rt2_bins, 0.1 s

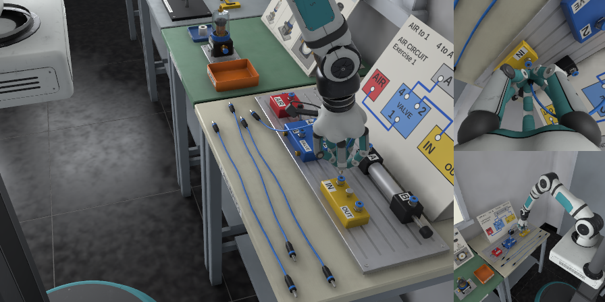R 660 -96 106, 19 -2 -98, 98 -10 19, 7, tips 0 -9 143, 9 -3 142, 10 8 144, -10 9 144, -10 -3 143. Base. Camera 206 -770 771, 22 74 -64, 96 -29 0

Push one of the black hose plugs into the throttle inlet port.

0 128 128 125 128 128 128 239 128 128 128 128 128 128 128 128 128 128 128 128 128 128 128 128 128 128
